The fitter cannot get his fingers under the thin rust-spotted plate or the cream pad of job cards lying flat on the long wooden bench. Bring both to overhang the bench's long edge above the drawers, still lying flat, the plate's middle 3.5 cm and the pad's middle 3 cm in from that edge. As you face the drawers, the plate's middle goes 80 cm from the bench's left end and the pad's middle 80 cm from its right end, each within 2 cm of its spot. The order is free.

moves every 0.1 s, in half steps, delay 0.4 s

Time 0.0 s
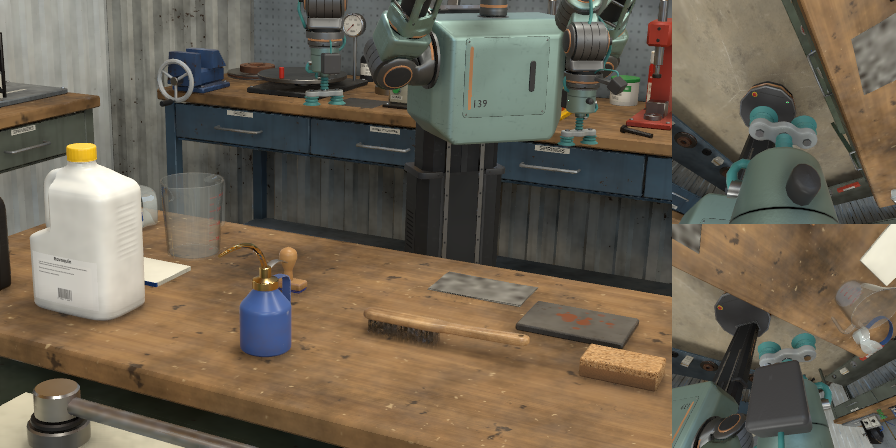C517 R493585729500600500404500472040e550506771 L613603733500600500404500472040e649515792

hold
R487504496500508500500
R463512489500518500500
R441520481500526500500
R428526477500534500500
R422528475500538500500
R424526476498538499500
R426526476498536501500
R424526476499538502500
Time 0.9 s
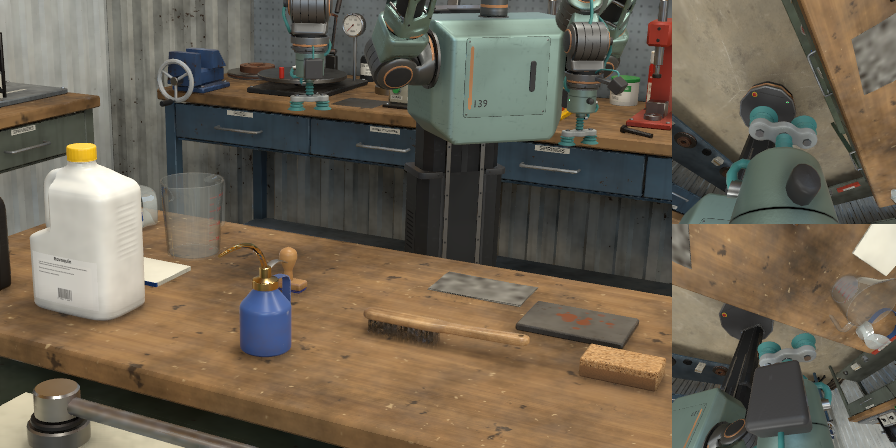C517 R482589726500600501401500490040e540507766 L613603733500600500404500472040e649515792

R422526475499538502500
R422528475500538500500
R422528475498538499500
R424528476498538501500
R424528476498538501500
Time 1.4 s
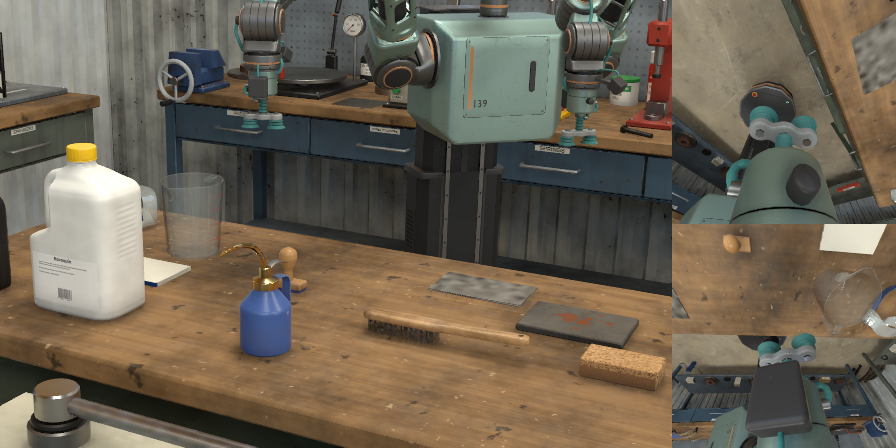C517 R462596720500600501403500525040e518512760 L613603733500600500404500472040e649515792

R426528476499536502500
R426532476499538502500
R426534476498538501500
R428538477498538499500
R429542478500536500500
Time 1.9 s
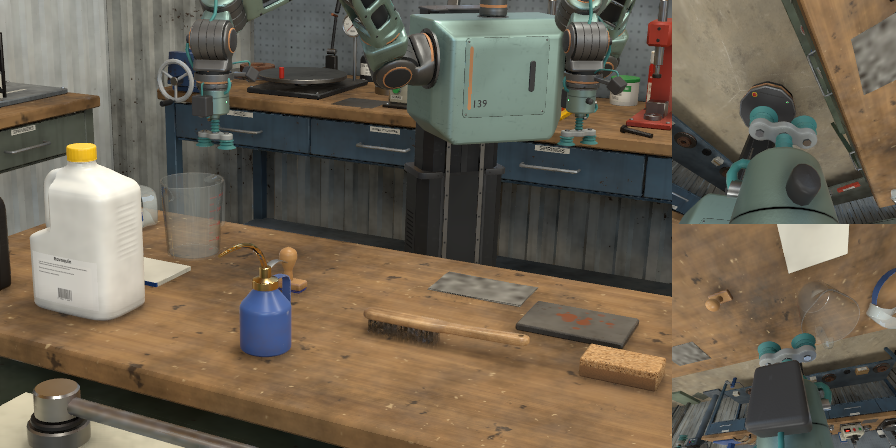C517 R441604713500600501418500557040e496521759 L613603733500600500404500472040e649515792

R436550477499536502500
R442558479498538501500
R454566485498538501500
R468574489499536502500
R481582493499534502500
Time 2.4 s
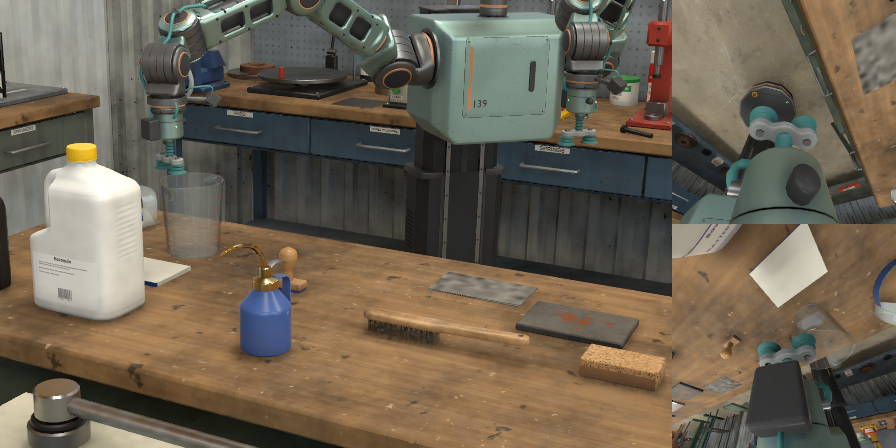C517 R420617707500600501445500583040e477539760 L613603733500600500404500472040e649515792

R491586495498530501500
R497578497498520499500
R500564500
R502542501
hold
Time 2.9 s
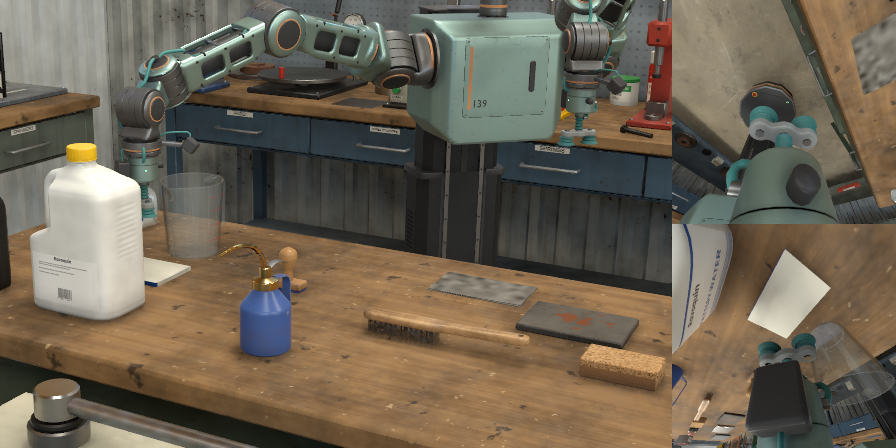C517 R413636705500600500471500596040e469558759 L613603733500600500404500472040e649515792

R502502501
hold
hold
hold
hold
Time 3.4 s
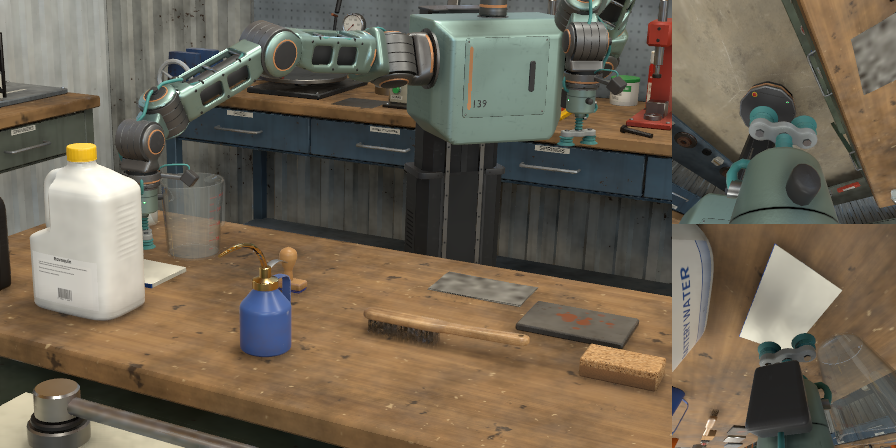C517 R413646705500600500475500597040e468564758 L613603733500600500404500472040e649515792

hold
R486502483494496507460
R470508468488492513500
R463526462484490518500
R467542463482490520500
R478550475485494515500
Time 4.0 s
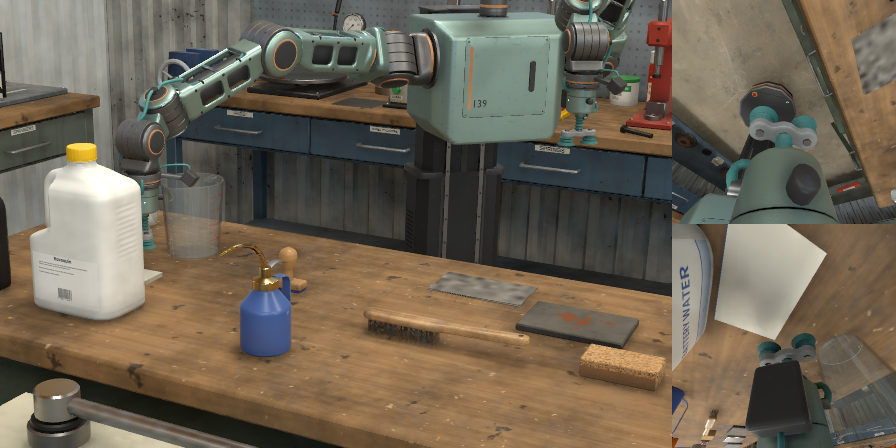C517 R413646705500600499474501597040e468566758 L613603733500600500404500472040e649515792

R489548488491496508500
R497538497
R500526500
R500514500
hold
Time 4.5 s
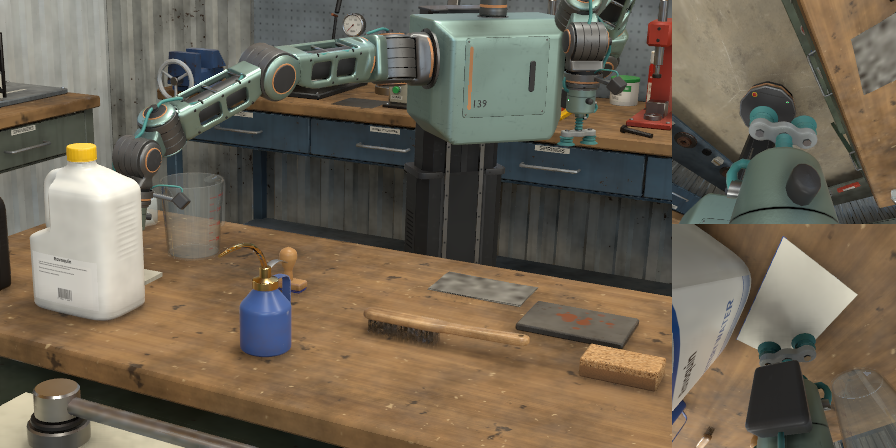C517 R405655697486598487467508594000e467579757 L613603733500600500404500472040e649515792

hold
hold
R516504503503500497500
R538504505506502493500
R562504508512502487500
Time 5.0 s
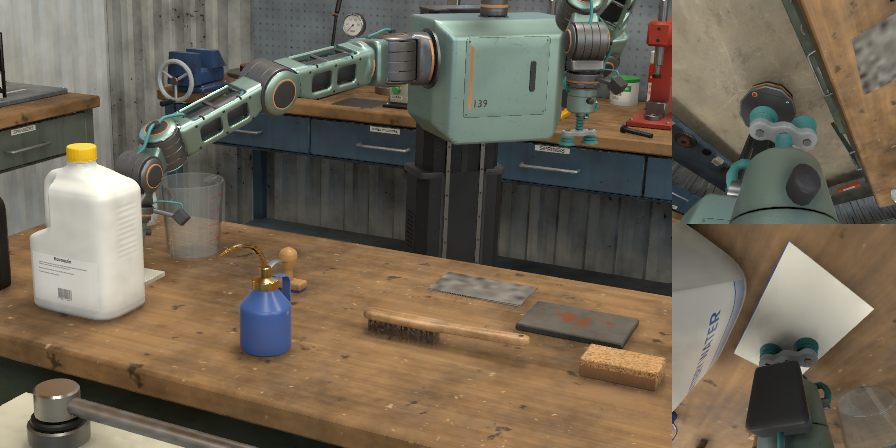C517 R405659697486598486466508594000e467583758 L613603733500600500404500472040e649515792

R580506511515504484500
R593508508518504482500
R599508504517502484500
R598510499512500489500e551460469
R595510494508500494500e555462468
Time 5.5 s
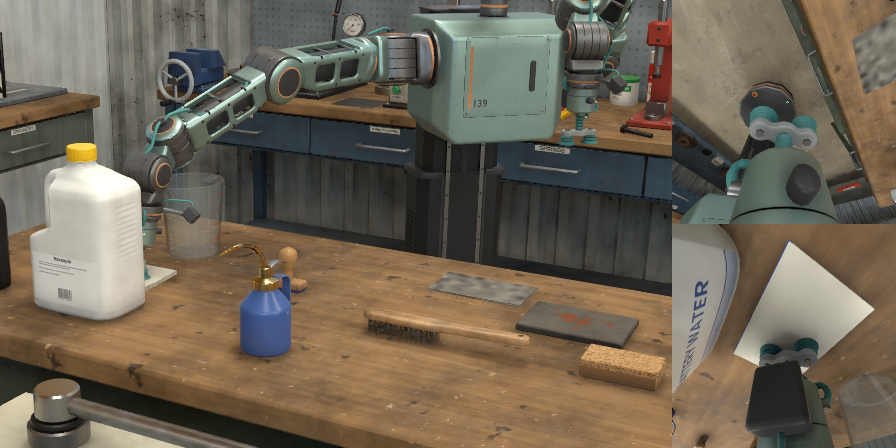C517 R417658698492599492468505595000e471572754 L614603733500600500404500472040e649515792

R587510496e549466475
R582512499e543470481
R575512507
R573510515
R562510530
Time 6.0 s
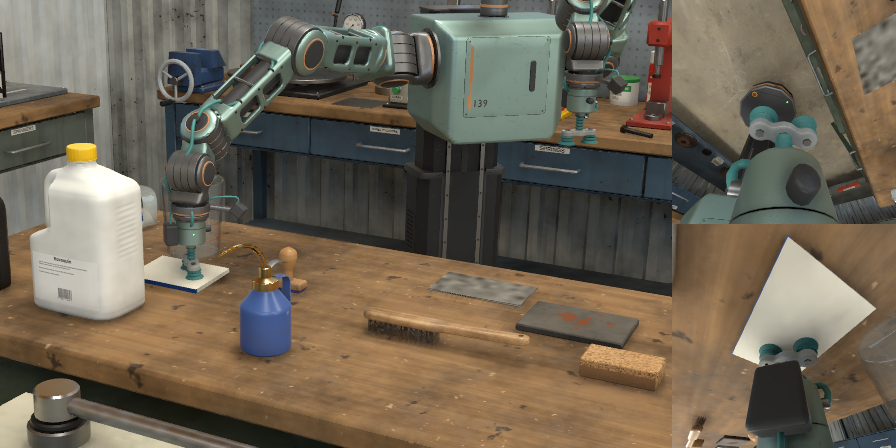C517 R439658697498600498470502595000e484558746 L613603733500600500404500472040e649515792

R552510544
R540510555
R533510559
R531510559
R535510558
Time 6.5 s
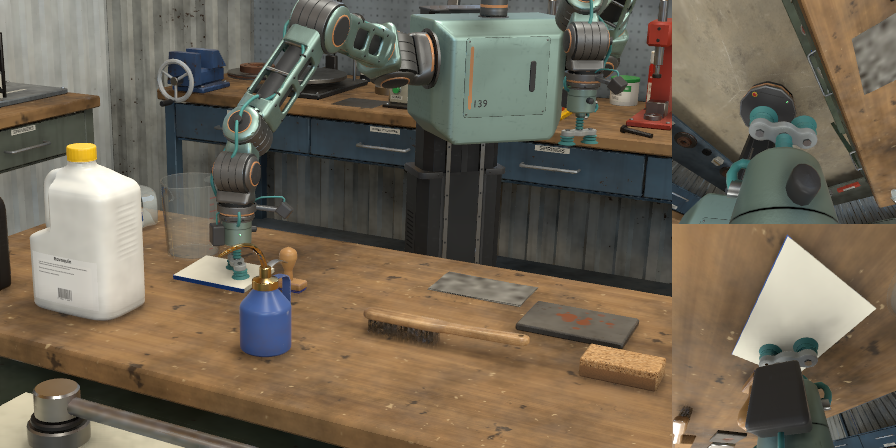C517 R457658701498600497470502595000e494547745 L613603733500600500404500472040e649515792

R545510555
R555510549
R572510538
R588510527e553486488
R600510523
